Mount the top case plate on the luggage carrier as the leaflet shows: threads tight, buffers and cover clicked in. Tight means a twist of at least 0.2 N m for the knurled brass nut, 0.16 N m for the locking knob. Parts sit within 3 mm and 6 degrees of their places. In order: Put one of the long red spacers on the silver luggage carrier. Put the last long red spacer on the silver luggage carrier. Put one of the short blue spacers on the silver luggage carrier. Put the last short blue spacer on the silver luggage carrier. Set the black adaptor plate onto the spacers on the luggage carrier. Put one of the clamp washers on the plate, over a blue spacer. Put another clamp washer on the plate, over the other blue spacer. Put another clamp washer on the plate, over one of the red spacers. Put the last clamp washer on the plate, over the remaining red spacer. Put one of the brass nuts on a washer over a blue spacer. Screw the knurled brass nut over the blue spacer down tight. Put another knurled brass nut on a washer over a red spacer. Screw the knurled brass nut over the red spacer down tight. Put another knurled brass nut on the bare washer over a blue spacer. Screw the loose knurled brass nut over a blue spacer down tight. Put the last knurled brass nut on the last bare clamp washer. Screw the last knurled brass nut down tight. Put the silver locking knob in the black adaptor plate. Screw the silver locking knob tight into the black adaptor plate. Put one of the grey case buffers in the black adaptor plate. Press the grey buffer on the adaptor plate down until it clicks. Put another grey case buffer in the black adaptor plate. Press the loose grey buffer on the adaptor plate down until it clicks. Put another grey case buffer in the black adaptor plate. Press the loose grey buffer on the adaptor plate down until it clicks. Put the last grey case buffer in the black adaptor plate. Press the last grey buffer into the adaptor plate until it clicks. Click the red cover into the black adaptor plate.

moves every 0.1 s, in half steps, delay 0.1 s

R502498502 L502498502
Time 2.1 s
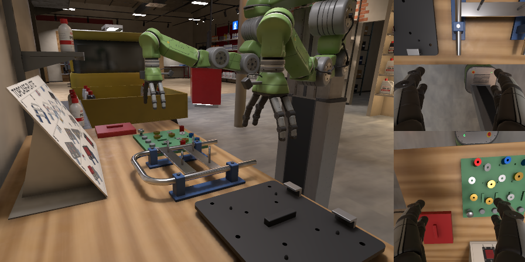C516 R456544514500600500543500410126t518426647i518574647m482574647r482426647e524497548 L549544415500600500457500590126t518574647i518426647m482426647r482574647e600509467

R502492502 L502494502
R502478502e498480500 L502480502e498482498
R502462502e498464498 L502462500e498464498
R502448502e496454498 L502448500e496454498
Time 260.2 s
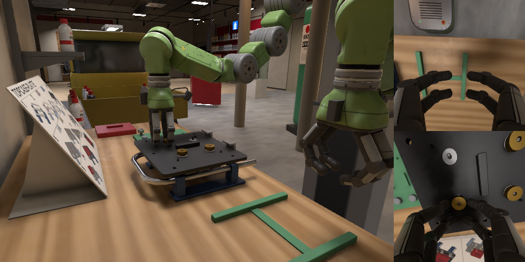C516 R476554420500600500531500405035t518474646i518525647m482516646r482484646e537506466 L561547347500600500547500412024t518520631i518480631m482480631r482520630e613510399

R502494504t500502500m500505501
R499478512500506500500t500503500i500498500
R495462526500514502500m500502500r500499500
R488464559500530504500
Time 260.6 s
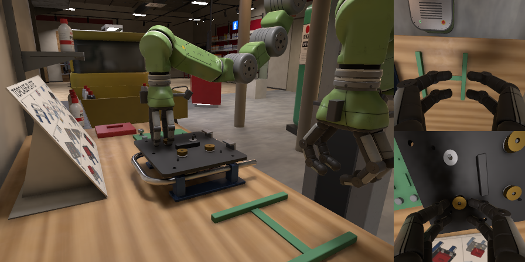C516 R476551421500600499528500404033t518475646i518524647m482523647r482477647e537506467 L561547347500600500547500412024t518520631i518480631m482480631r482520630e613510399

R483478591499546506500
R477490608499556506500
R475498612501560506500
R475508612501560506500
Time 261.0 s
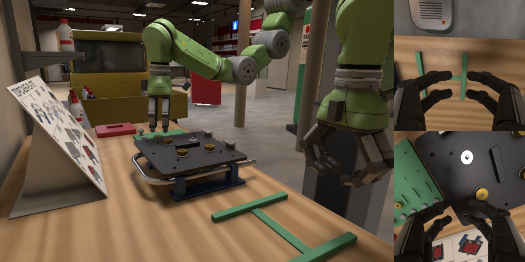C516 R473547436495600499500499400032t518476646i518524647m482524646r482476647e538509475 L561547347500600500547500412024t518520631i518480631m482480631r482520630e613510399

R475516608503558506500
R478524604503556506500
R478530598505554507500
R481538593505554507500
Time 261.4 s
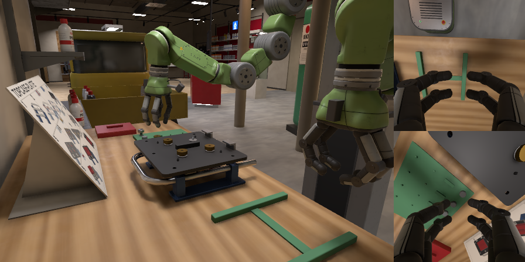C516 R467550459491600503459499409032t518476646i518524647m482524646r482476647e540514484 L561547347500600500547500412024t518520631i518480631m482480631r482520630e613510399

R481542589505552507500
R481542589505552507500
R482540585506548505500
R485536573506540505500
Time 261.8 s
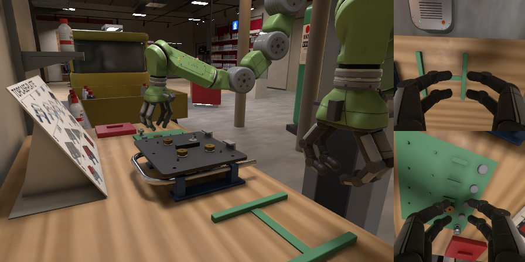C516 R463559478490599510428500431032t518476646i518524647m482524646r482476647e541518490 L561547347500600500547500412024t518520631i518480631m482480631r482520630e613510399

R488528557504528502500
R493514533502514502500
hold
hold
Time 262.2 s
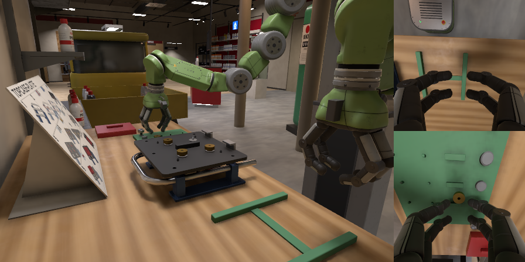C516 R460565491491599514414500449032t518476646i518524647m482524646r482476647e540519494 L561547347500600500547500412024t518520631i518480631m482480631r482520630e613510399

hold
hold
hold
R502500500
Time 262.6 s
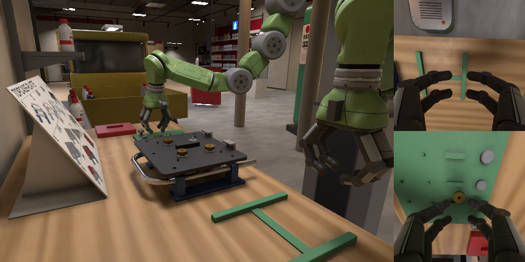C516 R460565491491599515414500448032t518476646i518524647m482524646r482476647e540519494 L561547347500600500547500412024t518520631i518480631m482480631r482520630e613510399

hold
R502500498
hold
hold
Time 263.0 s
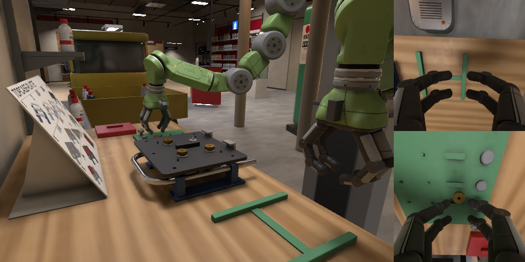C516 R460565490491599515414500448032t518476646i518524647m482524646r482476647e541519494 L561547347500600500547500412024t518520631i518480631m482480631r482520630e613510399

R502512502
R502524502
R502526502
R502518500
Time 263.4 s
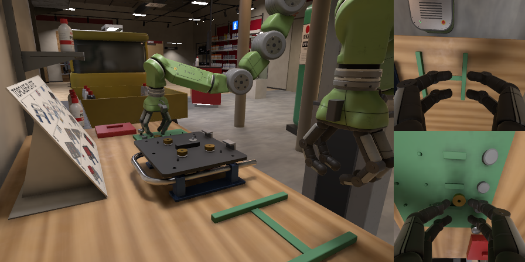C516 R460569490491599515414500448032t518476646i518524647m482524646r482476647e541519494 L561547347500600500547500412024t518520631i518480631m482480631r482520630e613510399

R502510500
hold
hold
Rt500502500i500498500m500498500r500503500
Rt500504500i500495500m500495500r500505500
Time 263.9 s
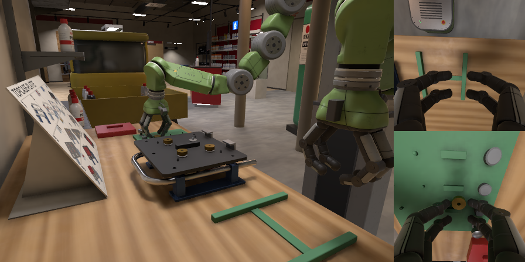C516 R460571490491599515414500448031t518476646i518523646m482524646r482477647e541520494 L561547347500600500547500412024t518520631i518480631m482480631r482520630e613510399

Rr500505500
Rt500504500i500495500m500496500r500505500
Rt500499500i500499500m500495500r500505500
Ri500501500r500505500
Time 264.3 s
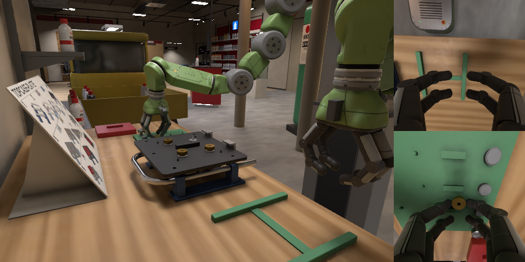C516 R460571490491599515414500448025t518479647i518520647m482518646r482483647e541520494 L561547347500600500547500412024t518520631i518480631m482480631r482520630e613510399

Rm500495500r500505500
Rm500495500r500505500
Rm500495500r500505500
Rm500495500r500505500
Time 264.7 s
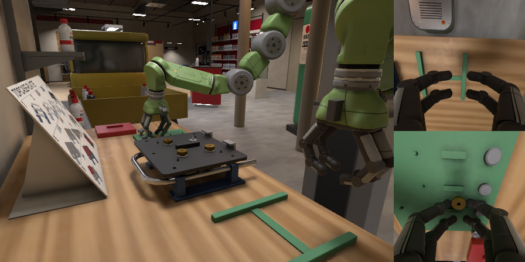C516 R460571490491599515414500448027t518478646i518520647m482513646r482489647e541520494 L561547347500600500547500412024t518520631i518480631m482480631r482520630e613510399

Rm500495500r500505500
Rm500495500r500505500
Rm500495500r500505500
Ri500499500m500499500r500501499
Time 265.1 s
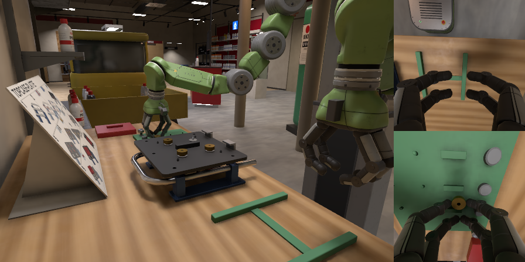C516 R460571490491599515414500448027t518478646i518521647m482508647r482494647e541520494 L561547347500600500547500412024t518520631i518480631m482480631r482520630e613510399

Rt500505499i500492498m500493497r500507496
Rt500510497i500486495m500487493r500513493
R504496498500498500500t500512496i500483494m500484492r500517492
R509480491500486500500
R516460479500470500500
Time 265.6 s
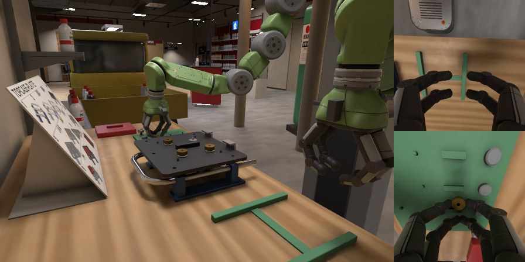C516 R460570490491599514415500447022t518480646i518518646m482506646r482495646e542520494 L561547347500600500547500412024t518520631i518480631m482480631r482520630e613510399

R530450457500440500500
R545448434500412500500
R552448423500398500500
R552448421500396500500
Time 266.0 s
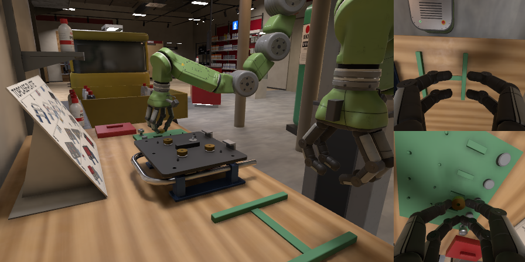C516 R467560479484598508450500413022t518480646i518517646m482506646r482496646e549521492 L561547347500600500547500412024t518520631i518480631m482480631r482520630e613510399

R552452421500394500500
R552456417500392498500
R555464413500390498500
R557470409500390498500
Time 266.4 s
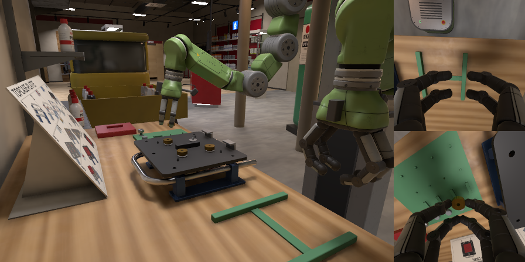C516 R477551462483598496524500403022t518480646i518517646m482506646r482496646e554520489 L561547347500600500547500412024t518520631i518480631m482480631r482520630e613510399

R559480407500388500500
R560488405500388500500
R560494405500390498500
R557500409498394498500
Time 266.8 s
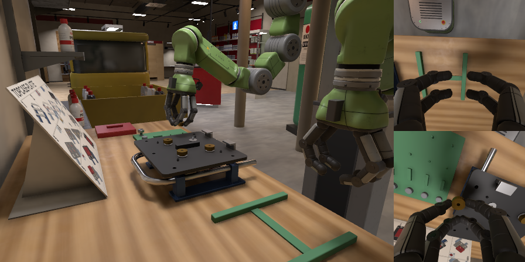C516 R488547444489598487581501442022t518480646i518517646m482506646r482496646e556518486 L561547347500600500547500412024t518520631i518480631m482480631r482520630e613510399

R550506423498414498500e498480476 Le498502500
R538510441498438500500e500484480 Le498504498
R521508468498466500500
R509504489
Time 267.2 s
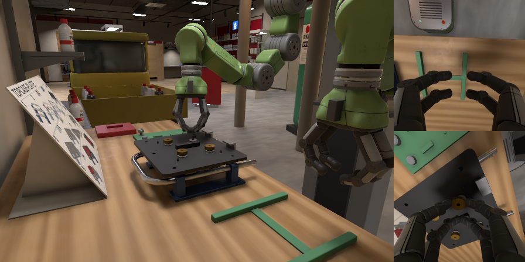C516 R498549428500599483600500501022t518480646i518517646m482506646r482496646e556514481 L561547347500600500547500412024t518520631i518480631m482480631r482520630e613510399

Rt500509497i500488496m500487494r500513494
Rt500506498i500493498m500492496r500508496
Rt500504499i500495499m500494497r500506497
hold
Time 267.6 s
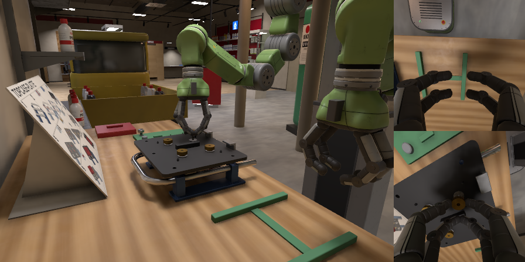C516 R499549426501598483600500506022t518480646i518518646m482507646r482495646e556514481 L561547347500600500547500412024t518520631i518480631m482480631r482520630e613510399

R500498504i500493498m500493497r500507497
hold
hold
hold
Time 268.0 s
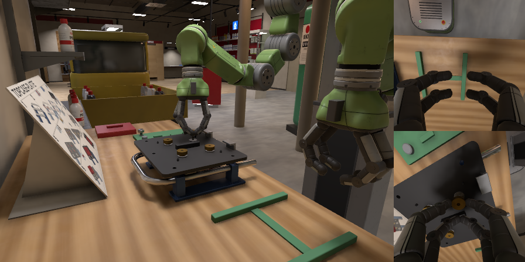C516 R499549426501598483600500506023t518479646i518518646m482507646r482495646e556514481 L561547347500600500547500412024t518520631i518480631m482480631r482520630e613510399

R504502502
R504506502
R504508502
R502508502
R502506502
